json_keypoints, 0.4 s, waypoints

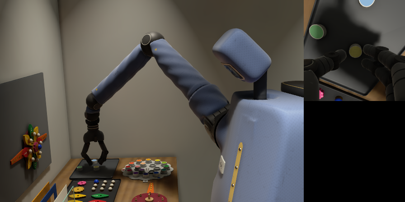R 576 -865 55, 0 -1 -100, -97 -24 0, 31, tips 0 -27 177, 15 26 178, -15 26 178. Base. Camera 522 941 707, -14 -97 -18, -99 15 -4
{"arm": {"points": [576.4, -864.1, 175.3, 601.0, -859.0, 55.3, 551.7, -871.0, 55.3], "thumb": [0.0, -27.4, 177.0], "index": [15.2, 25.8, 177.9], "middle": [-15.2, 25.9, 177.6]}, "base": [0.0, 0.0, 0.000]}

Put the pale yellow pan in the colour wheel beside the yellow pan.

{"arm": {"points": [575.0, -863.4, 151.2, 600.2, -858.5, 31.3, 550.7, -870.5, 31.2], "thumb": [0.0, -26.9, 177.0], "index": [15.2, 25.2, 177.7], "middle": [-15.2, 25.7, 177.5]}, "base": [0.0, 0.0, 0.001]}
